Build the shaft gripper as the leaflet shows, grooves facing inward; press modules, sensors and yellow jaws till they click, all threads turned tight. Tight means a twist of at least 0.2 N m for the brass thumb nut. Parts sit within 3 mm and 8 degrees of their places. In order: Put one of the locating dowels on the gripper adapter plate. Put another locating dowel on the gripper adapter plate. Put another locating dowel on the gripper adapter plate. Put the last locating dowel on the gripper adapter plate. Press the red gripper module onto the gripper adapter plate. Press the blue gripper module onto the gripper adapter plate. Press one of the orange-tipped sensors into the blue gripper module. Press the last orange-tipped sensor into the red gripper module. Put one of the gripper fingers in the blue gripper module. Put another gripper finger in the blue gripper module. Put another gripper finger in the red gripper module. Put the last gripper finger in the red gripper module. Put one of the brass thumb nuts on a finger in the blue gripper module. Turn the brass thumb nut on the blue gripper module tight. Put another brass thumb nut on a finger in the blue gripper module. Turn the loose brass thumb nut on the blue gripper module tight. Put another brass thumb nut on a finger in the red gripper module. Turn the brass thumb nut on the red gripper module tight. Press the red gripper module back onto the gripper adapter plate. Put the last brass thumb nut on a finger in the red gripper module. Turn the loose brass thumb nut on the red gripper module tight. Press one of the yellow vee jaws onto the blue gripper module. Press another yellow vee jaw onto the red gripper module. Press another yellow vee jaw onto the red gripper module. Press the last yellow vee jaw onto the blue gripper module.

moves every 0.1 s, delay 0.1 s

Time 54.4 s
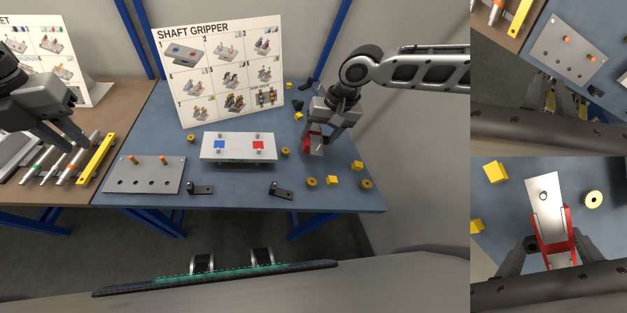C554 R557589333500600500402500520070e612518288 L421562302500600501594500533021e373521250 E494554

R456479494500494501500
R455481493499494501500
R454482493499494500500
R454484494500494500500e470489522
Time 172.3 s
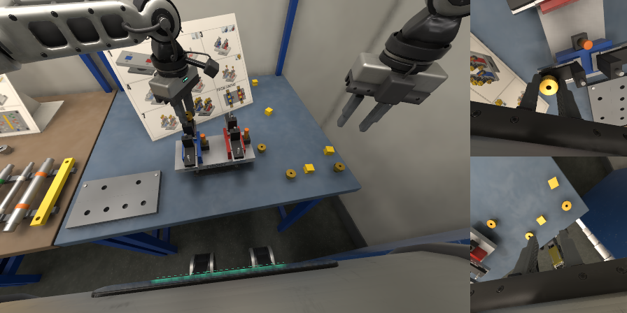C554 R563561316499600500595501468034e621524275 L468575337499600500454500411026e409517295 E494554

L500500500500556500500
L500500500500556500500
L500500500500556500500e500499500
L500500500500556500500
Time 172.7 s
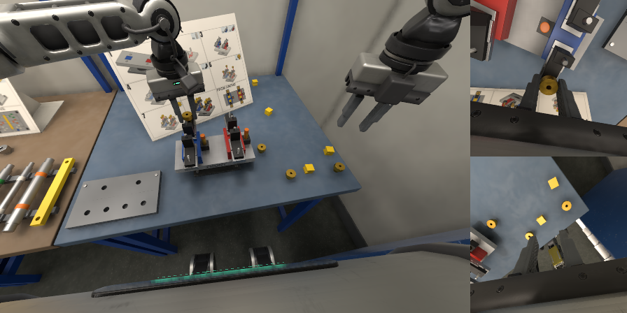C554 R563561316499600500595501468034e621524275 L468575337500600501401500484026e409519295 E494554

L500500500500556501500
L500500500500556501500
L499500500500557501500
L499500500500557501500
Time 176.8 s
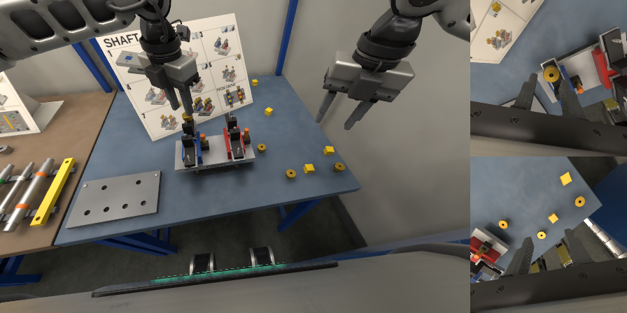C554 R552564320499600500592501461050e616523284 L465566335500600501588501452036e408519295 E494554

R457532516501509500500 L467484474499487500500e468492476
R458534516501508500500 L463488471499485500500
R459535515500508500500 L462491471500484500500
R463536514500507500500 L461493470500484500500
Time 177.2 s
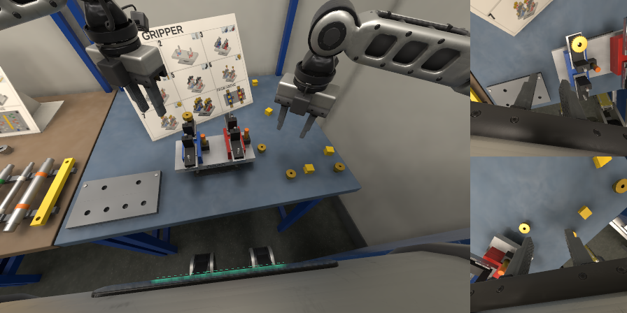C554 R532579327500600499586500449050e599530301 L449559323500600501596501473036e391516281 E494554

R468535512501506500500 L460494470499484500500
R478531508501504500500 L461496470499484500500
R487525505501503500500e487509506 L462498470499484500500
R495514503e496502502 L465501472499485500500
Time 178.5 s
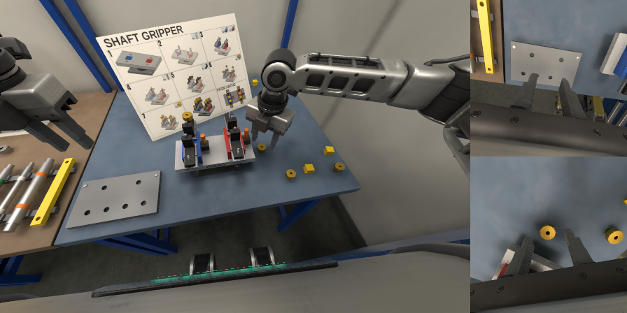C554 R521594331500600500582500443050e589536306 L422561302500600500599500512036e373521251 E494554

R499515501
R499520501
R499519501
R500513500
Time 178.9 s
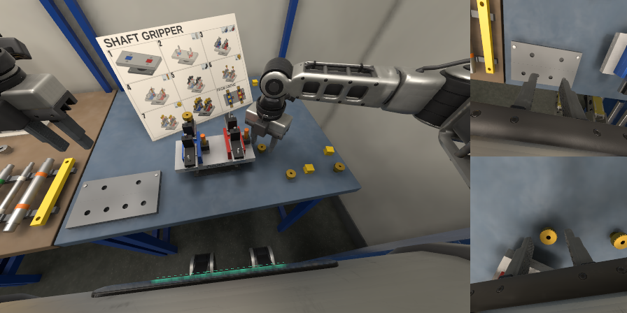C554 R521600332500600500582500443050e588539306 L422561302500600500599500512036e373521251 E494554

hold
R500501500500500501500
R500500500500500501460
R500500500499500500460
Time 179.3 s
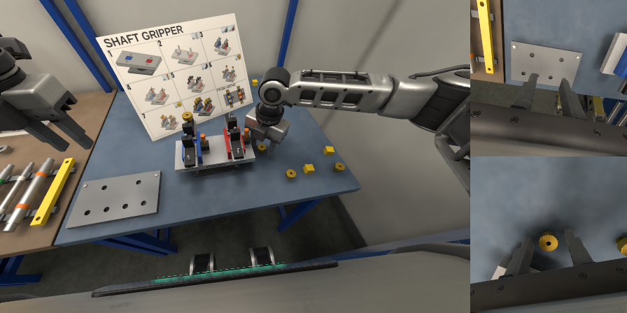C554 R521602332500600500582500443050e588540306 L422561302500600500599500512036e373521251 E494554

R500500500500500500461
R500500500500500500500
hold
hold
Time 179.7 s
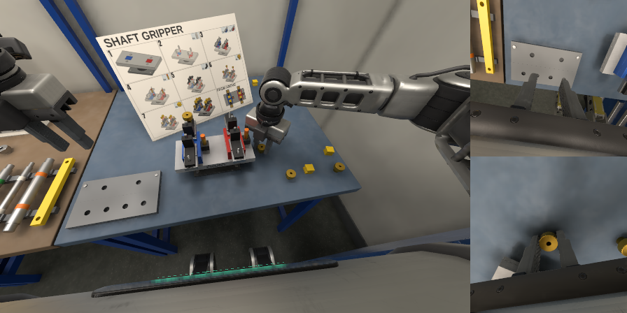C554 R521602332499600500582500443026e589540306 L422561302500600500599500512036e373521251 E494554

R499487500500499500500
R499473500
R499460499500498500500
R498453498500497500500
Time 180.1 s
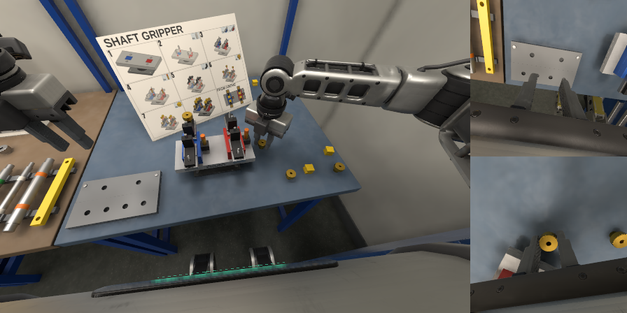C554 R521592331499600500583500444026e589536306 L422561302500600500599500512036e373521251 E494554

R496449498500495500500
R493449496500493500500
R489450494500489499500e490474505
R485451492500483499500e486473506
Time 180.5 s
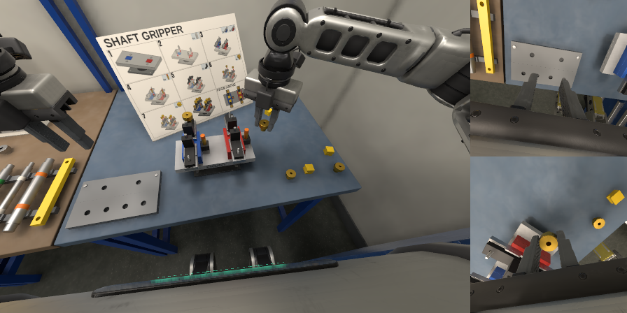C554 R519573330499600500587501451026e588529308 L422561302500600500599500512036e373521251 E494554

R479455489500476500500
R472462484499469500500e474474507
R465474480500461500500e469475507
R461487478500455500500e468485507
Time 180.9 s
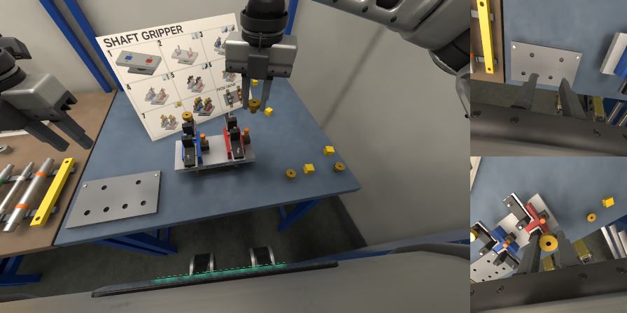C554 R508555325500600500599500489026e579517310 L422561302500600500599500512036e373521251 E494554

R459500477500453500500
R458509477500453501500
R458514477500452501500
R459517477500453501500
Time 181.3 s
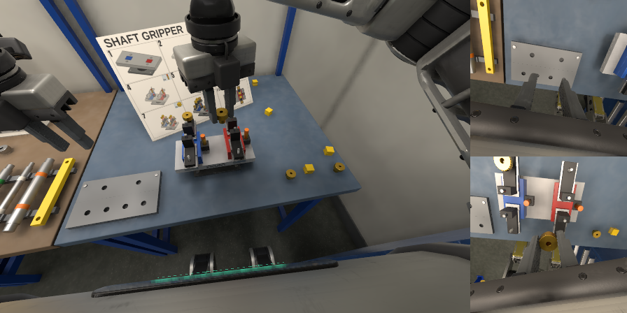C554 R491556315500600500583500556026e564515314 L422561302500600500599500512036e373521251 E494554

R462519479500457500500e464508501
R468520481500462500500
R477520487500472501500
R486519492500483501500
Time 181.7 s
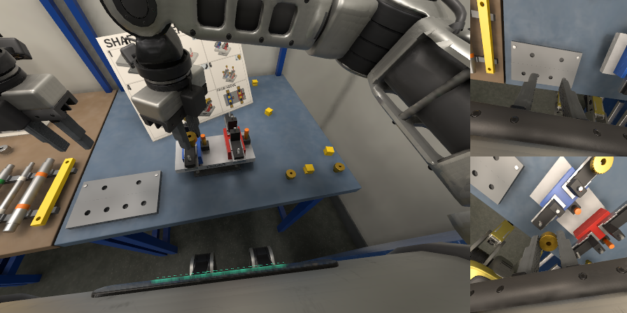C554 R475565305500600500532500595026e546520314 L422562302500600500599500512036e373521251 E494554

R494511497
R498504499500498500500
hold
hold
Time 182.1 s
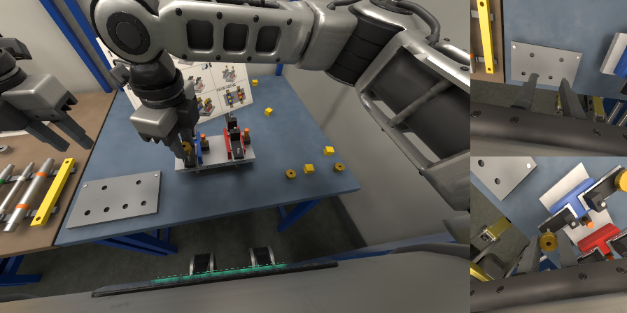C554 R473569305500600500526500597026e544522314 L422562302500600500599500512036e373521251 E494554

hold
R501500499
R502501499
R501503499
R500505499
R500506499
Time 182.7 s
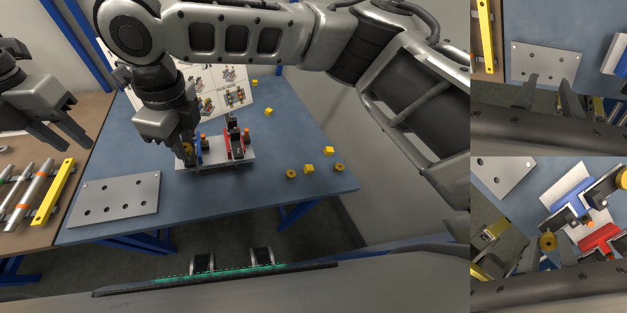C554 R473569304500600500526500597026e544523314 L422562302500600500599500512036e373521251 E494554

R500505500
R500505500501500501500
R500506500
R500505500500500500500
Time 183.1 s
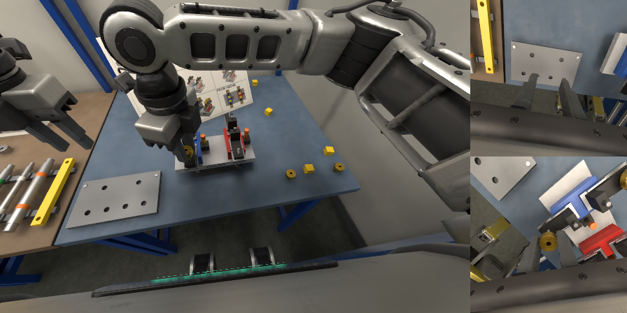C554 R473572304499600501526499597026e545524315 L422562302500600500599500512036e373521251 E494554

R500505500
R500505500
R500505500
R501506499
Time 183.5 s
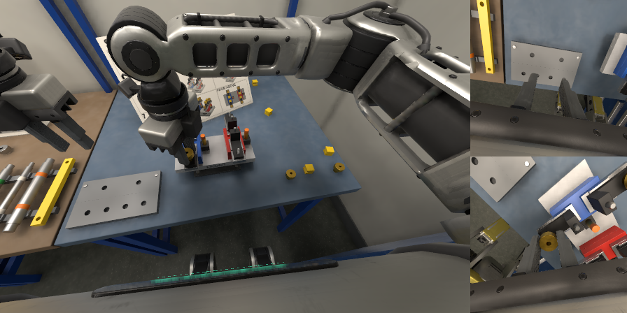C554 R473574304499600500526500597026e545525315 L422562302500600500599500512036e373521251 E494554

R500500500
hold
hold
hold
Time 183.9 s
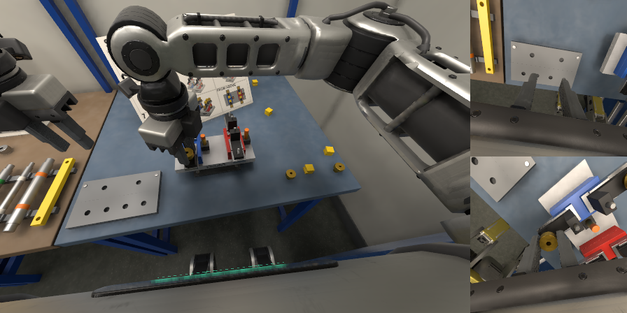C554 R473574304499600500526500597026e545525315 L422562302500600500599500512036e373521251 E494554

hold
hold
R501500499
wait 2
R500500499500524500500
R500500499499548500500
R500500499499558500500
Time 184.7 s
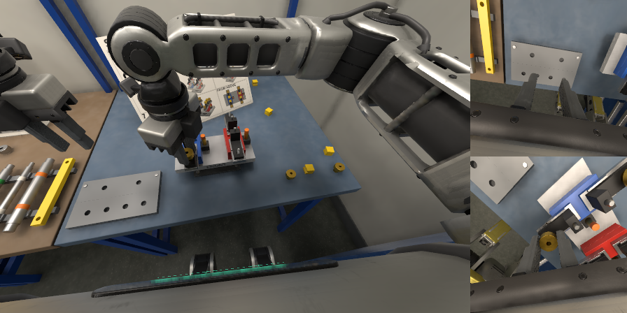C554 R473574304499600501548500588026e545525315 L422562302500600500599500512036e373521250 E494554

R501500499499559500500e501498500
R501501499499559500500
R500501499499559500500
R500501499499559500500
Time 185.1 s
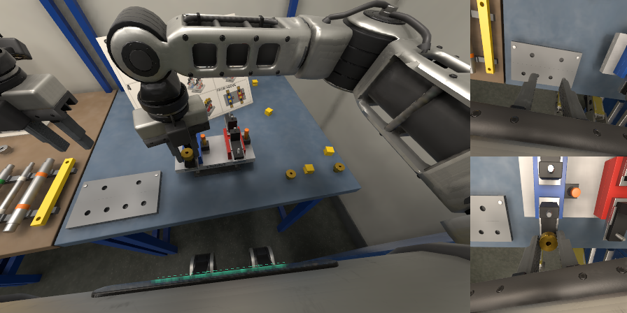C554 R473574304500600501595500531026e545525315 L422562302500600500599500512036e373521251 E494554

R500501499499558501500e501497500
R500501499499558501500
R500501499499559501500
R500501499499559500500
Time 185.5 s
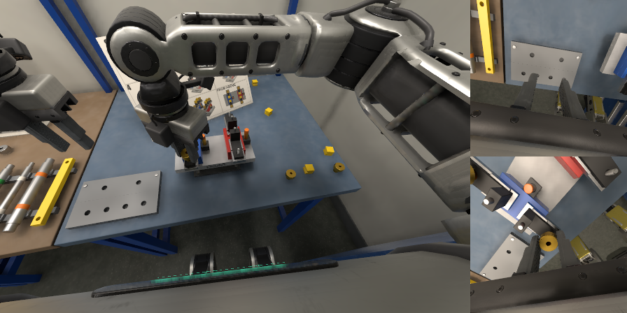C554 R473574304500600501585501447026e545524315 L422562302500600500599500512036e373521251 E494554

R500501499500559500500
R500501499500559500500e501497500
R500501499499558501500
R500501499499558501500
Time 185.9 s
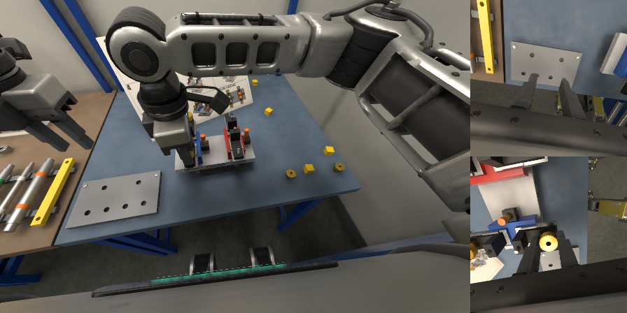C554 R473574304500600501503501400026e545523314 L422561302500600500599500512036e373521250 E494554

R500501499499559500500
R500501499499559500500
R500501499499559500500e501496500
R500501499499559500500
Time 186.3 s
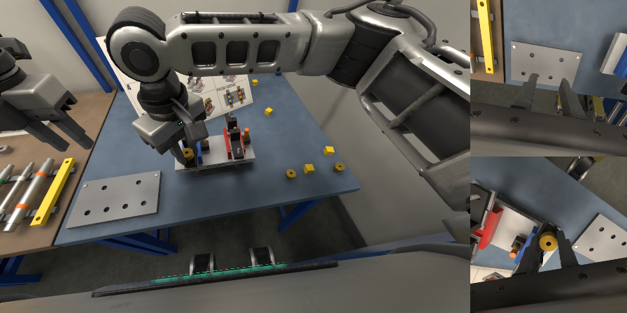C554 R473574304500600501426500433026e545522314 L422561302500600500599500512036e373521251 E494554

R500501499499558501500
R500501499499558501500
R500501499499559500500
R500501499500559500500e502496500
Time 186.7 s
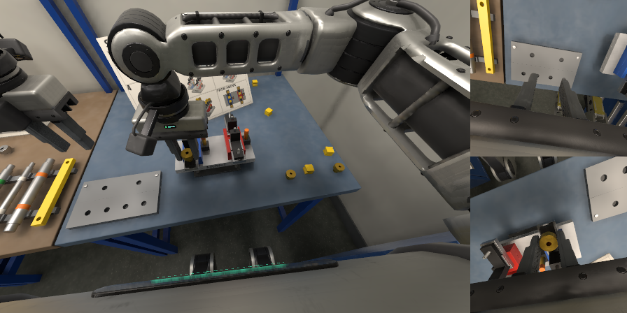C554 R473574304500600501400500503026e545522314 L422562302500600500599500512036e373521250 E494554

R500501499500556501500
R500501499499541501500
R500501499500524500510
R500501499500511500509
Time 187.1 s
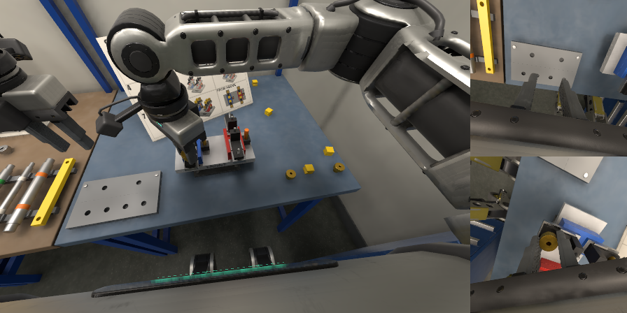C554 R473574304500600500430499571026e545521314 L422562302500600500599500512036e373521250 E494554

R500500500
hold
hold
hold
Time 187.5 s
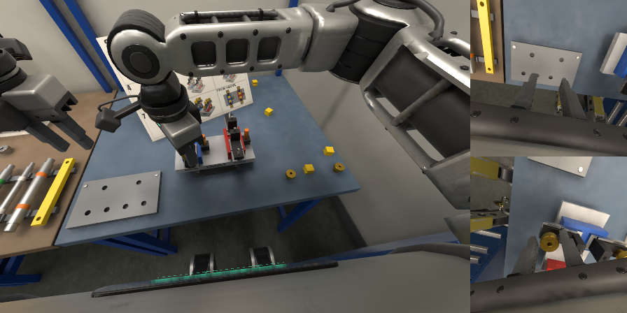C554 R473574304500600500437499578035e545521314 L422562302500600500599500512036e373521250 E494554

R500500501500476500500
R500500501500452500500
R500500500500442500500e500501500
R500500499500441500500
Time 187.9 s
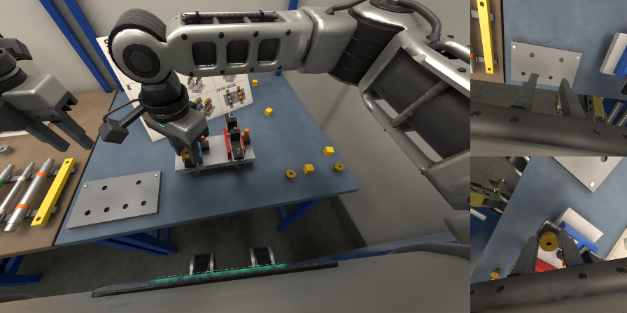C554 R473574304499600500405499533035e545522314 L422562302500600500599500512036e373521250 E494554

R500500500500441500500
R500500500500441500500
R500500500501441500500e500500500
R500500500501441500500
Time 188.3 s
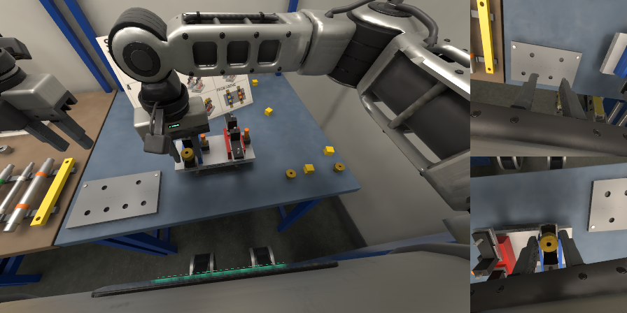C554 R473574304499600500409499458035e545523315 L422561302500600500599500512036e373521251 E494554

R500500500501442500500
R500500500500442499500
R500500500500441499500
R500500500500441500500e500500500
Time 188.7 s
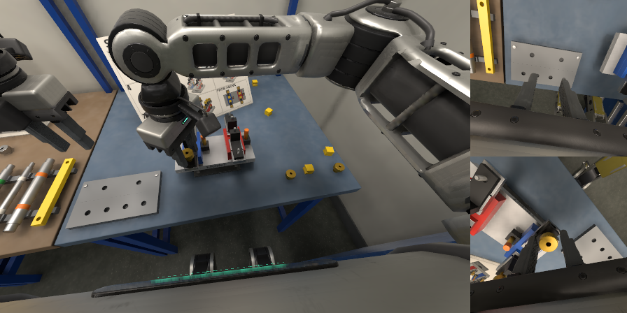C554 R473574304500600500474500404035e545524315 L422562302500600500599500512036e373521251 E494554

R500500500500441500500
R500500500501441500500
R500500500501441500500
R500500500500441500500
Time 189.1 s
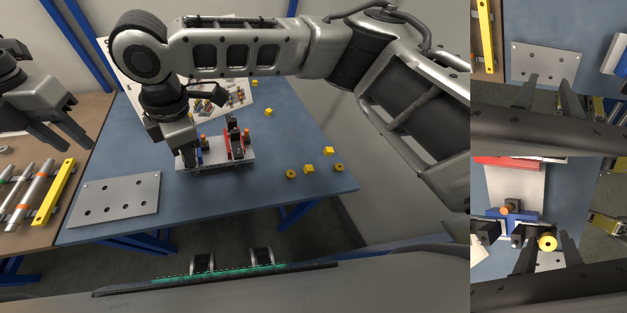C554 R473574304499600500566501425035e545525315 L422562302500600500599500512036e373521250 E494554

R500500500500441500500e501498500
R500500500501441500500
R500500500501442500500
R500500500500442500500
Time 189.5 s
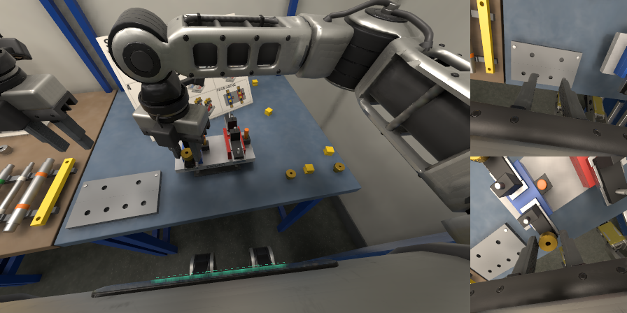C554 R473574304499600501600501492035e545524315 L422562302500600500599500512036e373521251 E494554

R500500500500441500500
R500500500501441500500
R500500500501441500500e501497500
R500500500500444499500
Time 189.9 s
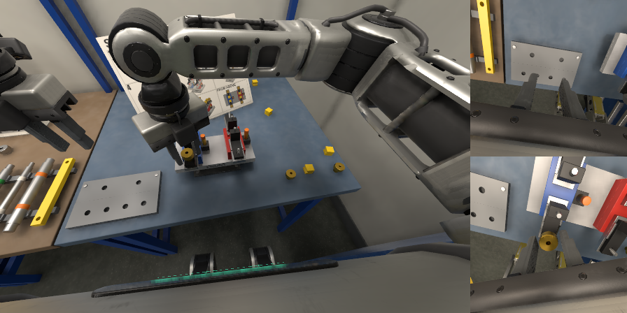C554 R473574304499600500562500578035e545525315 L422561302500600500599500512036e373521251 E494554

R500500500500459499500
R500500500500476500465
R500500500500489501500
hold
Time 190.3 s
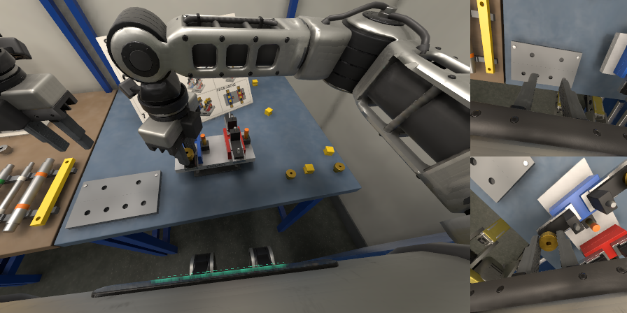C554 R473574304500600500525500597026e545525315 L422561302500600500599500512036e373521251 E494554

R500500499500500500500
hold
hold
R500500500500524500500
R500500500500548500500
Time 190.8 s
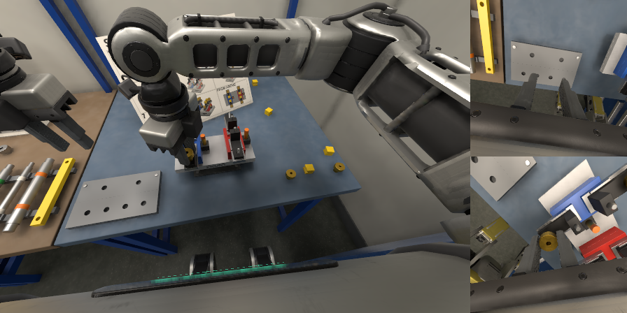C554 R473574304499600500528500596026e545525315 L422561302500600500599500512036e373521250 E494554

R500500500500558500500
R500500500499559500500e501496500
R500500500499559500500
R500500500500559500500
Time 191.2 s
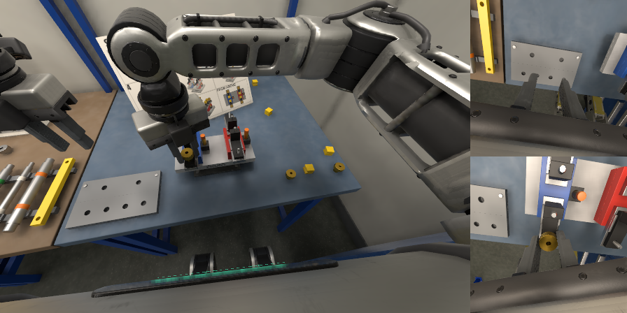C554 R473574304500600500591500542026e545525315 L422561302500600500599500512036e373521251 E494554

R500501500500559501500
R500501500500559501500
R500500500500559501500
R500500500499559501500e501497500
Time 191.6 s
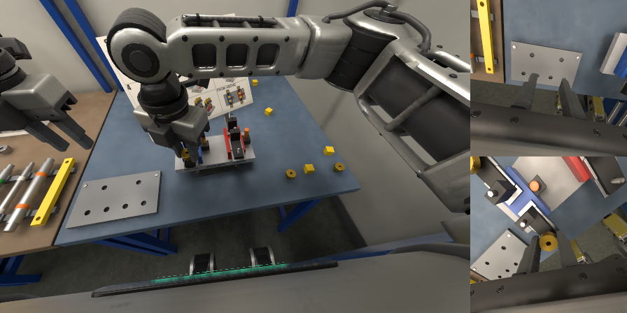C554 R473574304500600501585501448026e545525315 L422561302500600500599500512036e373521251 E494554

R501501500499559501500
R501501500500559500500
R501501500500559500500
R501501500500559500500
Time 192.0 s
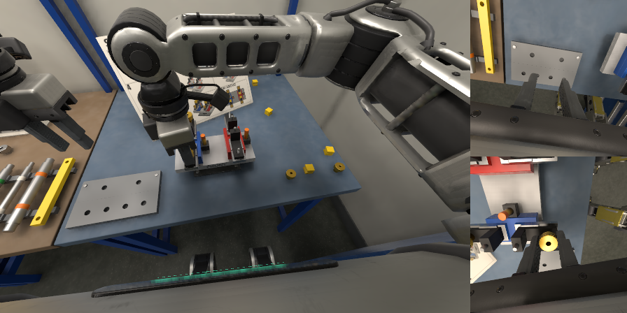C554 R473574304499600501515501401026e545524315 L422561302500600500599500512036e373521251 E494554

R501501499499559500500e501497500
R501501499499559500500
R501501499499559500500
R501501499499558500500
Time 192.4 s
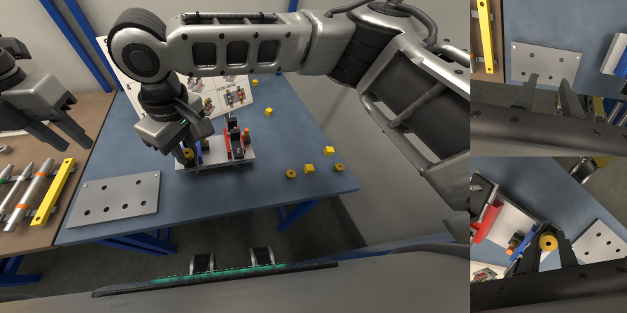C554 R473574304500600501442500419026e545523315 L422561302500600500599500512036e373521251 E494554

R501501499499558500500
R501501499499559500500e501496500
R501501499499559501500
R500501499500559501500
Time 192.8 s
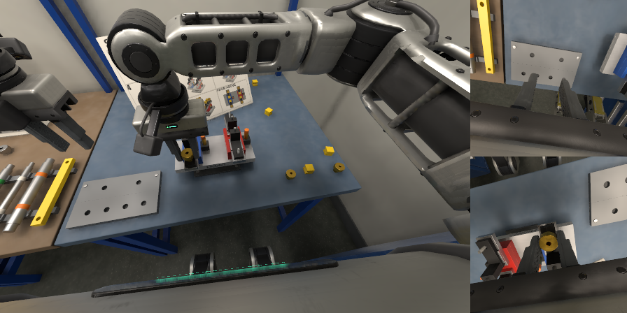C554 R473574304500600501400500492026e545522314 L422562302500600500599500512036e373521251 E494554

R500501499499559500500
R500501499499556501500
R500501499500541501500e502497500
R500501499500524500510
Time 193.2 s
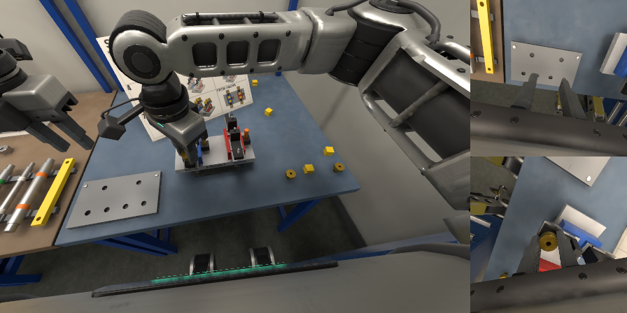C554 R473574304500600500430499572026e545521314 L422562302500600500599500512036e373521250 E494554

R500500499500511500509
hold
hold
hold
hold
